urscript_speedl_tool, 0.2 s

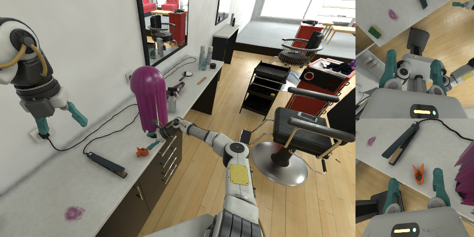R -152 663 548, -83 54 -11, -16 -5 99, 72. L -280 271 276, 0 100 0, 95 0 30, 72. Camera 788, 0 67 74, 100 0 0

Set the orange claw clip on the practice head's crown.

speedl(in_tool([-0.053, -0.004, 0.038, -0.18, 0.15, 0.33]), a=5) # right
rq_move(0) # right
speedl(in_tool([0.000, 0.000, 0.000, 0.00, 0.00, 0.00]), a=5) # left
rq_move(0) # left
